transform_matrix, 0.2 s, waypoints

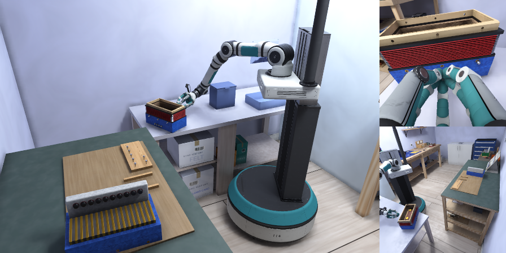R 671 -191 759, 60 76 -24, 26 -47 -84, 3, tips 0 -9 146, 9 -3 147, 6 8 147, -5 8 147, -9 -3 147. Base. Camera 392 1647 1510, 10 -89 -44, -99 -11 -1
matrix: 0.760 0.261 0.596 0.671 -0.438 -0.473 0.765 -0.191 0.481 -0.842 -0.245 0.759; gripper: 0.003; thumb: 0.000 -0.009 0.146; index: 0.009 -0.003 0.147; middle: 0.006 0.008 0.147; ring: -0.005 0.008 0.147; little: -0.009 -0.003 0.147
base: 0.000 0.000 0.000

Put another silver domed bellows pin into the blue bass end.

matrix: 0.756 0.259 0.601 0.672 -0.440 -0.478 0.760 -0.185 0.484 -0.839 -0.248 0.743; gripper: 0.000; thumb: 0.000 0.001 0.140; index: -0.004 0.003 0.138; middle: -0.003 -0.005 0.137; ring: 0.005 -0.007 0.135; little: 0.009 0.004 0.135
base: -0.001 0.000 0.000
